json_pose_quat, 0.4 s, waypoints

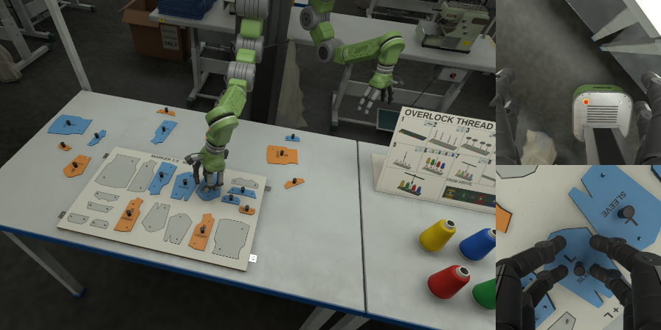R 449 -605 44, 0 -26 -97, -100 0 -1, 23, tips 18 -20 147, 18 20 147, -18 20 146, -18 -20 146. L 467 194 85, 18 0 -98, 0 -100 0, 126, tips 18 74 147, 18 -74 147, -18 -74 147, -18 74 147. Base. Camera 1004 -854 826, -53 40 -75, 55 84 6
{"right": {"position": [0.449, -0.605, 0.044], "rotation": [0.091, 0.700, -0.702, 0.095], "gripper": 0.023, "thumb": [0.018, -0.020, 0.147], "index": [0.018, 0.020, 0.147], "middle": [-0.018, 0.020, 0.146], "ring": [-0.018, -0.020, 0.146]}, "left": {"position": [0.467, 0.194, 0.085], "rotation": [0.001, 0.996, -0.002, 0.089], "gripper": 0.126, "thumb": [0.018, 0.074, 0.147], "index": [0.018, -0.074, 0.147], "middle": [-0.018, -0.074, 0.147], "ring": [-0.018, 0.074, 0.147]}, "base": [0.000, 0.000, 0.000]}

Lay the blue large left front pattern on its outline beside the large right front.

{"right": {"position": [0.405, -0.605, 0.075], "rotation": [0.100, 0.626, -0.768, 0.085], "middle": [-0.018, 0.021, 0.147]}, "left": {"rotation": [0.002, 0.996, -0.002, 0.089]}}
